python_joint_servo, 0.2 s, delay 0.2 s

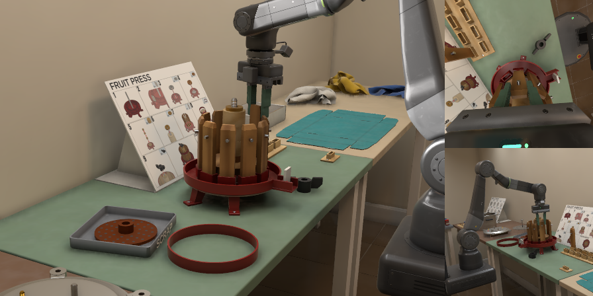R joints 4 28 80 0 73 -75, 540 -95 202, 0 1 -100, -95 32 0, 33. Torso joints 378. Base. Camera -51 1274 542, 43 -86 -28, -89 -45 2
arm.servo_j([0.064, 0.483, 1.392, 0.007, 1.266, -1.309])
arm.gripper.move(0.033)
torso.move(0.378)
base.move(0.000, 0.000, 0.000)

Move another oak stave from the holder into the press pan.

arm.servo_j([0.061, 0.494, 1.406, 0.004, 1.243, -1.305])
arm.gripper.move(0.000)
